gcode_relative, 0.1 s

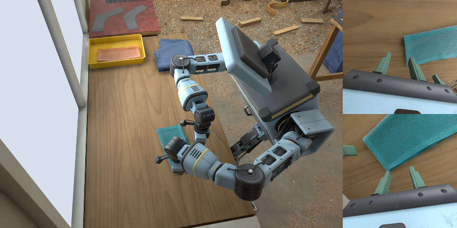R 416 29 84, 14 4 -99, -29 -95 -8, 47. L 524 122 84, -16 -10 -98, -33 -93 15, 46. Base. Camera 754 733 1198, -19 -63 -75, -96 29 0

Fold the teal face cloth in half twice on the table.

T1 G91 G1 X2.8 Y10.5 Z-4.7 A-1.4 B-0.5 C3.3 S46.9
T2 G91 G1 X2.0 Y-3.5 Z-4.2 A0.8 B0.9 C3.1 S46.1
